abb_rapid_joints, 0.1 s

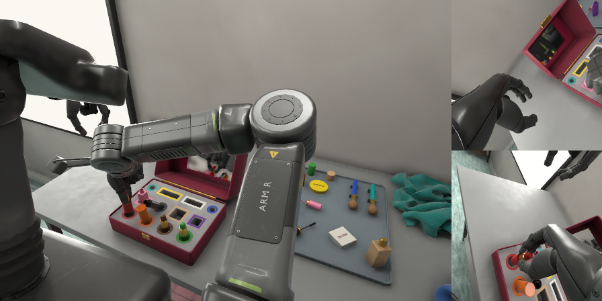R joints 127 2 -96 110 75 -66 78, 393 152 104, 0 -1 -100, 79 62 -1, 9, tips 15 34 124, 24 57 125, 7 57 125, -10 42 56, -22 42 51. L joints 108 69 -59 110 94 -88 16, 483 298 223, 0 0 -100, -89 45 0, 32, tips 15 -23 125, 24 -70 125, 6 -71 125, -10 -40 66, -21 -39 59. Torso joints 144. Base. Camera -7 -254 559, 80 29 -53, 34 -94 0
T_ROB_R: MoveAbsJ [127.5,2.1,-96.5,110.3,74.7,-65.9,78.3], vmax, fine, tool0;
T_ROB_R: g_MoveTo 8.6;
T_ROB_R: Set_thumb [15.4,33.6,123.9];
T_ROB_R: Set_index [24.2,57.2,125.1];
T_ROB_R: Set_middle [6.5,57.3,125.0];
T_ROB_R: Set_ring [-10.1,42.1,56.3];
T_ROB_R: Set_little [-21.8,41.5,51.3];
T_ROB_L: MoveAbsJ [107.9,68.8,-58.5,109.7,94.1,-87.8,16.1], vmax, fine, tool0;
T_ROB_L: g_MoveTo 32.1;
T_ROB_L: Set_thumb [15.1,-23.3,124.7];
T_ROB_L: Set_index [23.8,-70.2,125.5];
T_ROB_L: Set_middle [6.2,-70.7,125.3];
T_ROB_L: Set_ring [-10.0,-40.0,65.9];
T_ROB_L: Set_little [-21.0,-39.4,59.5];
Set_torso [144.0];
Set_base [0.0,0.0,0.0];

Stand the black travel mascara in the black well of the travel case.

T_ROB_R: MoveAbsJ [127.3,2.0,-96.8,110.9,73.6,-65.9,79.1], vmax, fine, tool0;
T_ROB_R: g_MoveTo 0.0;
T_ROB_R: Set_thumb [16.4,43.7,120.8];
T_ROB_R: Set_index [22.8,52.0,123.2];
T_ROB_R: Set_middle [6.1,52.4,122.9];
T_ROB_R: Set_ring [-10.6,41.7,56.7];
T_ROB_R: Set_little [-21.3,41.1,51.7];
T_ROB_L: g_MoveTo 32.4;
T_ROB_L: Set_thumb [15.1,-22.6,124.3];
T_ROB_L: Set_index [23.8,-70.1,125.5];
T_ROB_L: Set_middle [6.2,-70.6,125.3];
T_ROB_L: Set_ring [-10.0,-39.9,65.8];
T_ROB_L: Set_little [-20.7,-39.5,59.5];
Set_base [0.0,-0.1,0.0];
